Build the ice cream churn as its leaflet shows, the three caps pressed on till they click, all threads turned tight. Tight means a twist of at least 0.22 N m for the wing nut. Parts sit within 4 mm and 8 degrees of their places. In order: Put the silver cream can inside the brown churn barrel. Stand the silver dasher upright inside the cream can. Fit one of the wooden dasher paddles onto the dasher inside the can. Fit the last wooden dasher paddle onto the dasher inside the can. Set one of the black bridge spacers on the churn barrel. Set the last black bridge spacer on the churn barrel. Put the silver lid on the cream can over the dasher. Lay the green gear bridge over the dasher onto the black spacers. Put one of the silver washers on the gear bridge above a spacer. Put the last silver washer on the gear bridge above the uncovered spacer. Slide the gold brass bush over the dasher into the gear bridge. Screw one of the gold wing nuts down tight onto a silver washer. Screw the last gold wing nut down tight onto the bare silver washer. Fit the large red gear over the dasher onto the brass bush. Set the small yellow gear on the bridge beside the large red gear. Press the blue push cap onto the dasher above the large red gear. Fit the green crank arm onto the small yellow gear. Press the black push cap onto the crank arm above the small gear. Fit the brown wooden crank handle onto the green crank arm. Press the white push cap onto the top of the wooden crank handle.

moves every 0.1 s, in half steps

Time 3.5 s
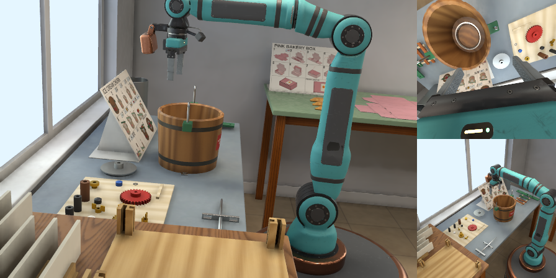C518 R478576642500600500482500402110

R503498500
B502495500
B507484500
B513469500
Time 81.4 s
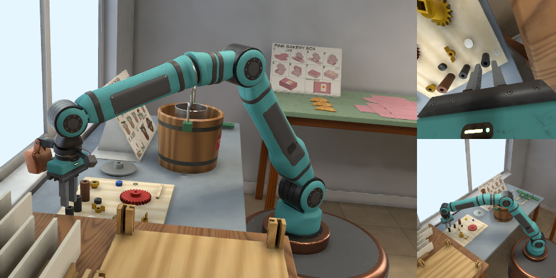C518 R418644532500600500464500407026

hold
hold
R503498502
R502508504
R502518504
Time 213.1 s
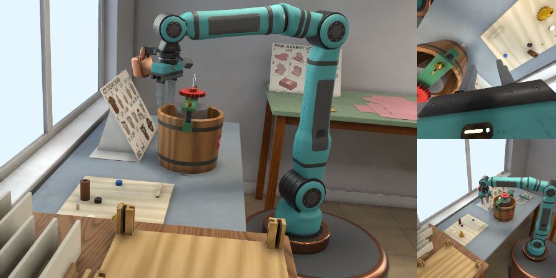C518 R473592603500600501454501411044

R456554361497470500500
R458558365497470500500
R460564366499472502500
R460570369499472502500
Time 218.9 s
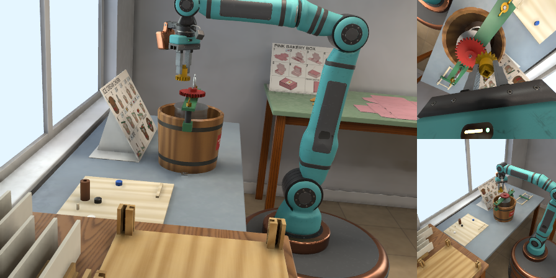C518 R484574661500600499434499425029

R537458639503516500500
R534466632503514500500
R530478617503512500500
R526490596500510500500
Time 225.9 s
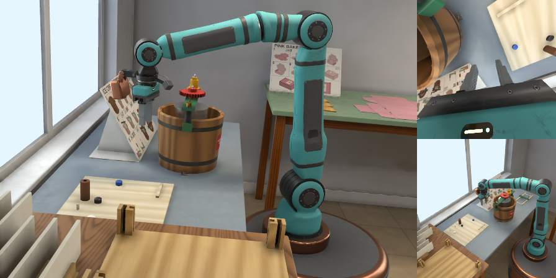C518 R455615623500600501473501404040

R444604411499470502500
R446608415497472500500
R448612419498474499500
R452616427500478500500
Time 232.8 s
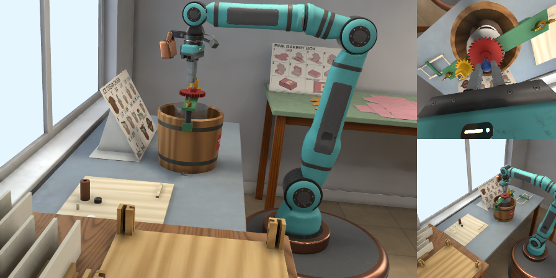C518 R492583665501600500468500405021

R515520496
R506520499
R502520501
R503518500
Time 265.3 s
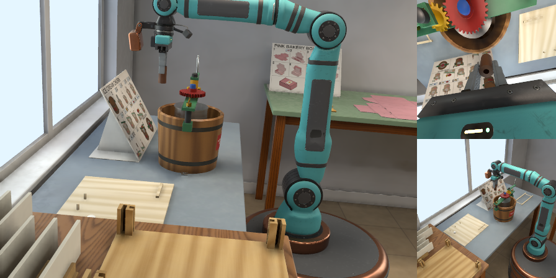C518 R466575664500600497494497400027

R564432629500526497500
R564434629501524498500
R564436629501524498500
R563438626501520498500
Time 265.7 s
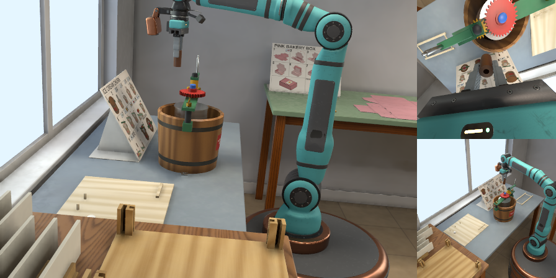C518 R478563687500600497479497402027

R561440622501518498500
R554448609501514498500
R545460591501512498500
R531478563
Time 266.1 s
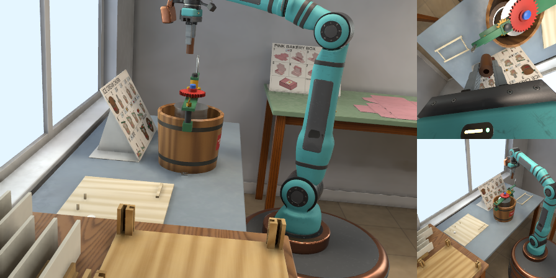C518 R486555705500600496470496405027

R519494539
hold
hold
hold
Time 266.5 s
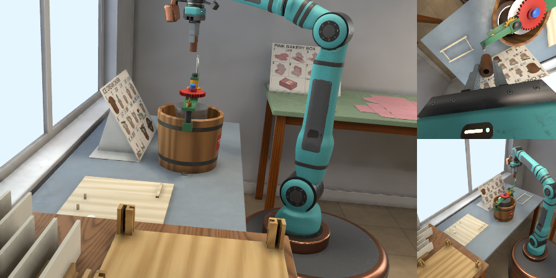C518 R490554712500600497468497405027

hold
hold
hold
R502500497
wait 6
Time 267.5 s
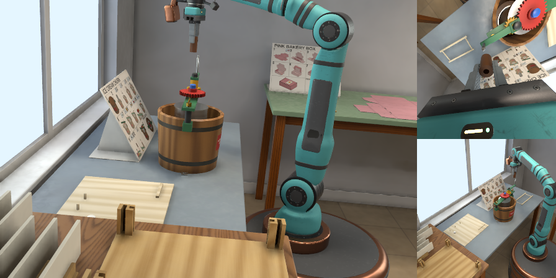C518 R490554712500600497468497405027

R514498498
R526498495499502502500
R532502494
R529508494
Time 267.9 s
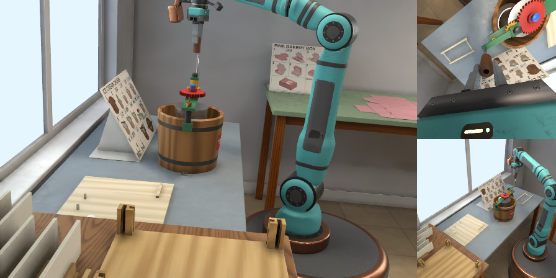C518 R494554711499600496467496406027

R515512496
R507514498
R504516498
R504520498
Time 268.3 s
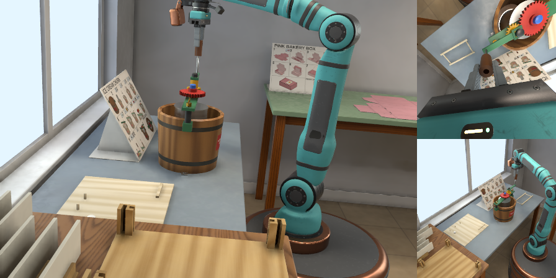C518 R495558711500600496467496406027

R502518497
R502514497
hold
hold
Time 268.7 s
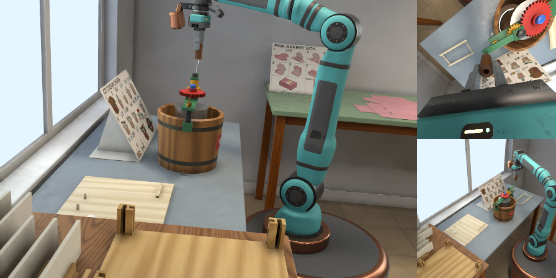C518 R495560710500600496467496406027

hold
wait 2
R501510498
R501524498
R501540498
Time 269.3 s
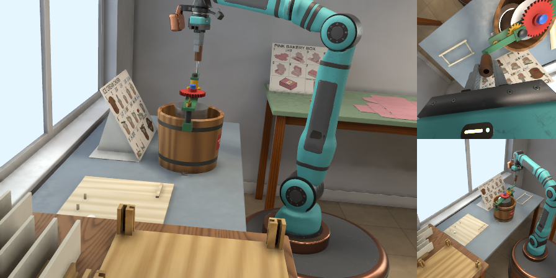C518 R495563710500600496467496406027

R502548497
R502548497
R502544497
R501532498
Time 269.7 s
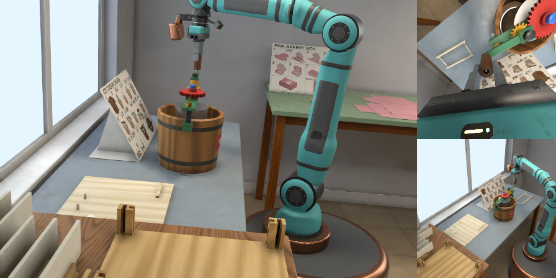C518 R495572710500600496467496406027

R501522498
R501510498
hold
hold
hold
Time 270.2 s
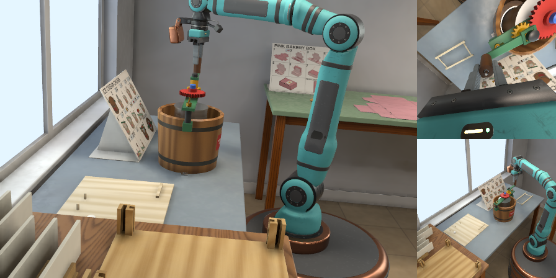C518 R495574710500600496467496406027

R501498498500500500511
hold
hold
hold
R503494500
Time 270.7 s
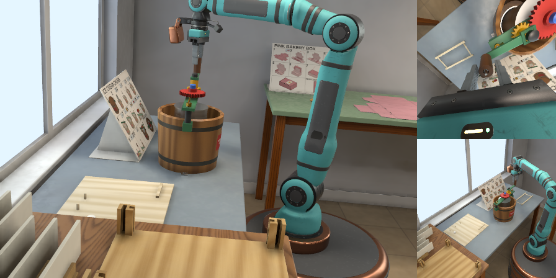C518 R495574710500600496467496406038

R503480500
R503462500
R501442496
R498432489500498500500
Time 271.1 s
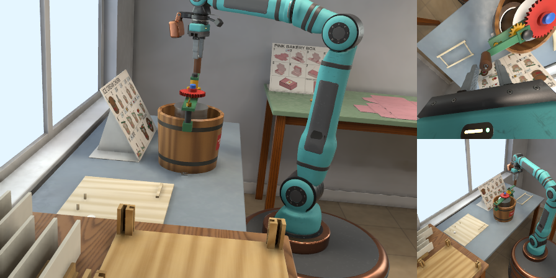C518 R495567710500600496467496406038

R489442462
R477464433500496500500
R465492399500494500500
R457516376500490500500
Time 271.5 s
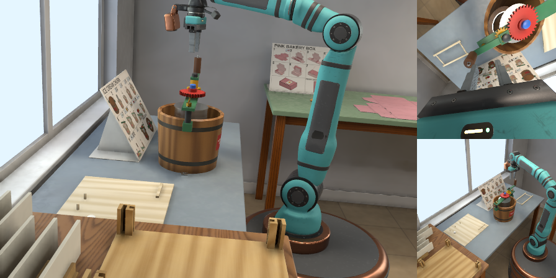C518 R490562697500600496470497405038

R452534363499488502500
R452546360499488502500
R452552360499488502500
R451556362499486502500
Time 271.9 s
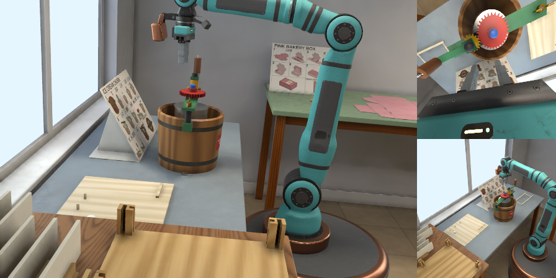C518 R481570673500600497478497403038

R452558363499486502500
R452560363499484502500
R453562366500484503500
R453564366500484500500
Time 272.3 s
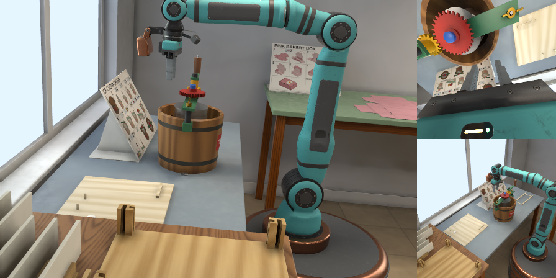C518 R472581648500600498487498401038

R454568367500484500500
R453568368499482502500
R453568368499482502500
R453568368499482502500
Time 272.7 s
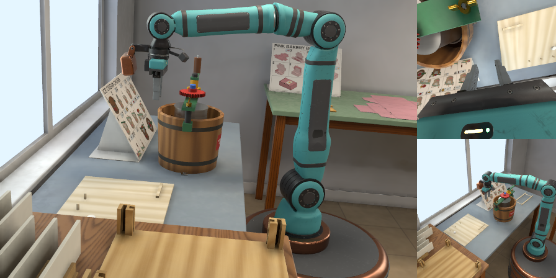C518 R464593625500600498498498400038

R452572370499484502500
R454572371499482502500
R454572371500482500500
R455574372500482500500
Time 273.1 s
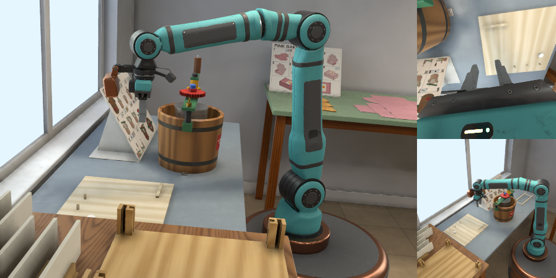C518 R455606601500600499509499400038

R455576372499484502500
R455576372499484502500
R454576374499484502500
R454578374500484500500
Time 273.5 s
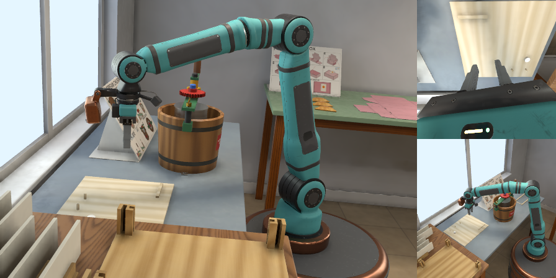C518 R447620579500600500519500402038

R454580377500486500500
R456582378499486502500
R456584378499488502500
R456586381499488502500
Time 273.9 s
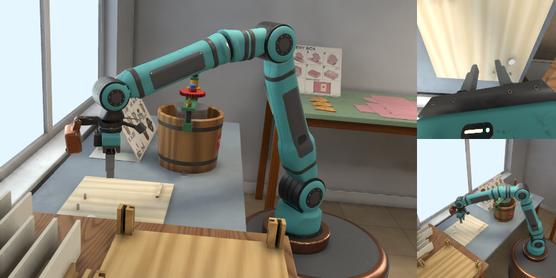C518 R439635556500600500527500404038

R459586387500490500500
R463586398499490502500
R471580421
R480570446497496500500
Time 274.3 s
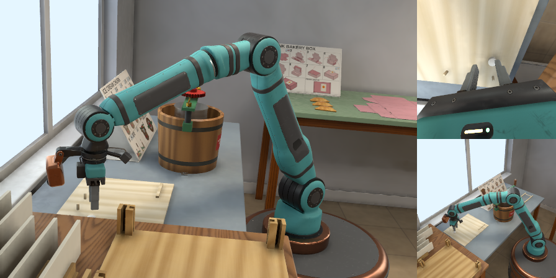C518 R432651539500600501532501405038

R490556473
R497540490
R500522500
hold
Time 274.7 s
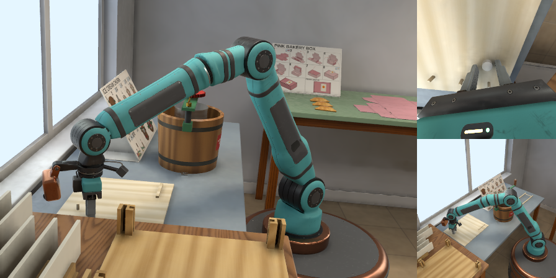C518 R431658537500600500533500405038

R502500501
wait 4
R502494504
hold
hold
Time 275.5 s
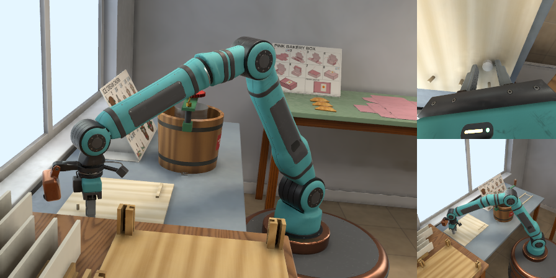C518 R431658537500600500533500405038

hold
R502498501500498500462
hold
hold
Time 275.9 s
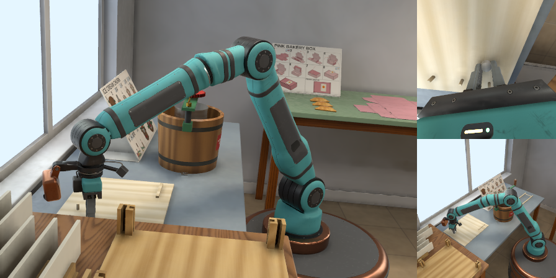C518 R431658537500600500533500406021

hold
R502494501
R502480501
R505460504500502500500
R509430519500504500500
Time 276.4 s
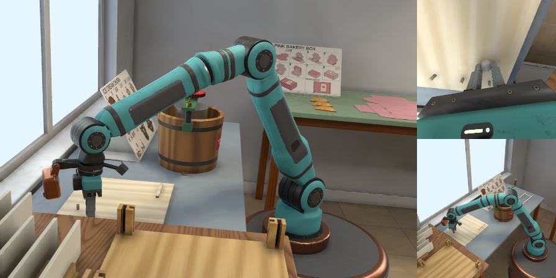C518 R431655537500600500533500406021

R516406539500506500500
R523392567500508500500
R532392588500508500500
R538398607500510500500
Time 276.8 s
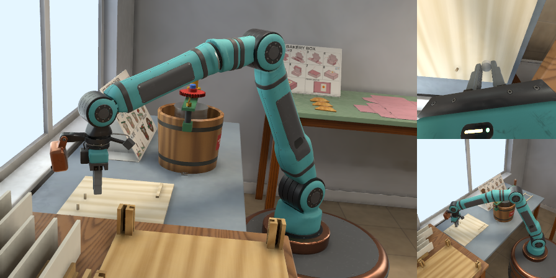C518 R435638547500600499529499404021

R542406615500512500500
R544412619500512500500
R544416622500514500500
R544420625500514500500
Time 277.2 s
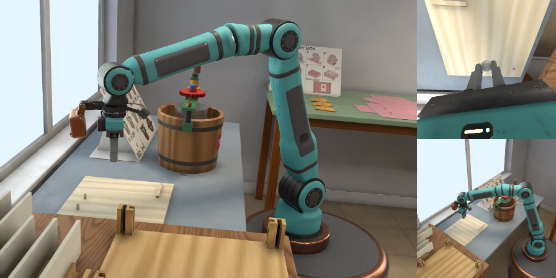C518 R442622568500600499522499402021

R546422626500514500500
R545426628500514500500
R546426629500516500500
R545430631500516500500
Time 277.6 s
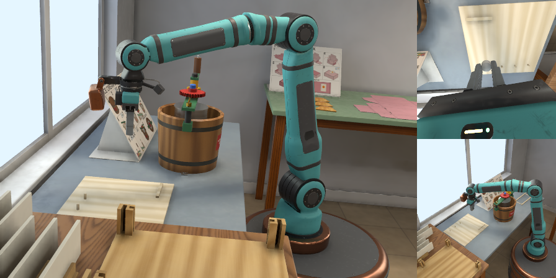C518 R450609591500600498513498401021

R547430632500516500500
R547434632501516498500
R547434632501518498500
R547436632501518498500
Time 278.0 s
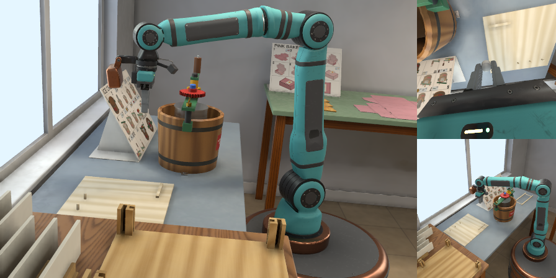C518 R458597614500600497502497400021

R548438633500518500500
R547438634500516500500
R547438634500516500500
R547440634500516500500
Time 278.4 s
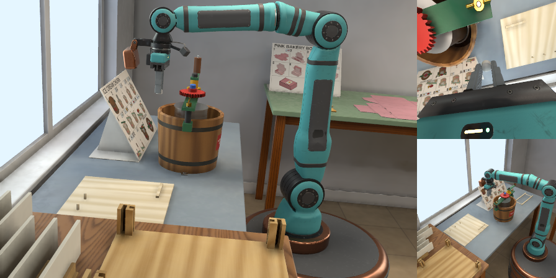C518 R466587638500600496491496400021

R547442634501516498500
R549442636503516500500
R546444636501516498500
R548444637501514498500
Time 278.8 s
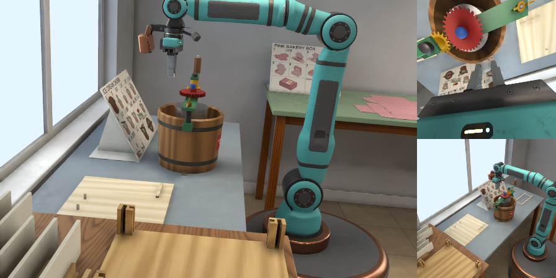C518 R474577662500600496481496402021

R548444637500514500500
R548446637501512498500
R549448636501512498500
R546450633503510500500
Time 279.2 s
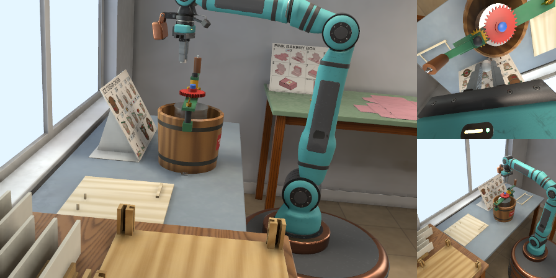C518 R483567686500600495473495404021

R545452628503510500500
R540458614503508500500
R533470594501506498500
R522484564
